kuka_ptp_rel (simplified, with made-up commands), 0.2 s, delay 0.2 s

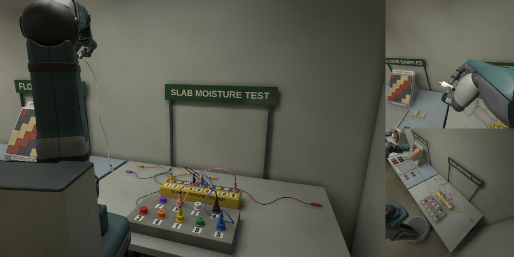R joints -21 -4 88 36 55, 570 231 619, 32 64 -70, 93 -35 10, 2, tips 18 34 107, 18 57 108, 6 45 62. Torso joints 692. Base. Camera -420 -315 597, 96 9 -25, 9 -100 0

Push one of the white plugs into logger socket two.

PTP_REL {A1 1.09, A2 0.32, A3 5.96, A4 -5.90, A5 -9.94}
GRIP(0.0)
SET_thumb({thumb_x -1.4, thumb_y -4.7, thumb_z 4.7})
SET_index({index_x -1.5, index_y 3.6, index_z 4.6})
SET_middle({middle_x 0.0, middle_y 0.5, middle_z -1.0})
